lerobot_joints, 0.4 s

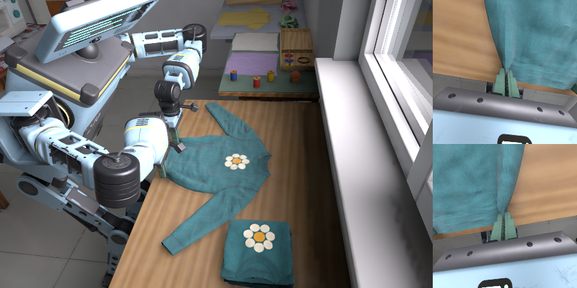R joints 124 34 -106 134 81 -78 100, 344 -112 22, -1 2 -100, 0 -100 -2, 4. L joints 123 26 -104 130 -99 78 -77, 347 69 23, 1 -2 -100, -2 -100 2, 4. Torso joints 323. Base. Camera 683 -891 798, -15 76 -63, 99 14 -6
{"right_j1.pos": 124.4, "right_j2.pos": 34.4, "right_j3.pos": -105.6, "right_j4.pos": 133.9, "right_j5.pos": 81.0, "right_j6.pos": -77.6, "right_j7.pos": 100.3, "right_grip.pos": 3, "left_j1.pos": 123.1, "left_j2.pos": 26.3, "left_j3.pos": -103.5, "left_j4.pos": 129.8, "left_j5.pos": -99.2, "left_j6.pos": 78.4, "left_j7.pos": -76.6, "left_grip.pos": 3, "t1.pos": 322.7, "forward.pos": 0.0, "left.pos": 0.0, "turn_left.pos": 0.0}

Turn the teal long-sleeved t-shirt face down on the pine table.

{"right_j1.pos": 127.5, "right_j2.pos": 37.5, "right_j3.pos": -100.7, "right_j4.pos": 134.0, "right_j5.pos": 87.2, "right_j6.pos": -77.9, "right_j7.pos": 96.5, "right_grip.pos": 1, "left_j1.pos": 125.9, "left_j2.pos": 29.6, "left_j3.pos": -98.6, "left_j4.pos": 129.9, "left_j5.pos": -93.4, "left_j6.pos": 78.5, "left_j7.pos": -80.4, "left_grip.pos": 1, "t1.pos": 322.8, "forward.pos": 0.0, "left.pos": -0.1, "turn_left.pos": 0.0}
